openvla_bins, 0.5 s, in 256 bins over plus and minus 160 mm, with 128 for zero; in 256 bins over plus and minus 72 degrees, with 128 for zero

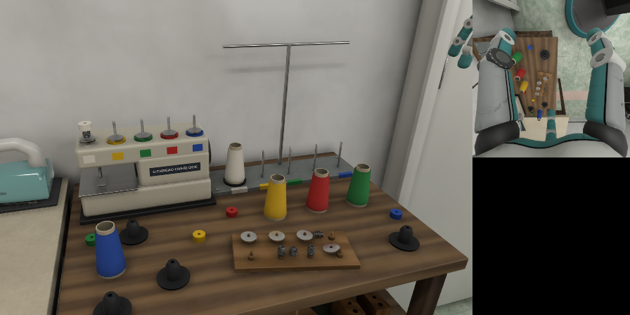R 459 -168 643, -2 90 44, -61 34 -72, 158, tips 0 -90 147, 85 -28 147, 53 73 147, -53 73 147, -85 -28 147. Base. Camera 524, 2 -90 -44

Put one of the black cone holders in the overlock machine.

128 128 128 128 128 128 255 128 128 128 128 128 128 128 128 128 128 128 128 128 128 128 199 230 110
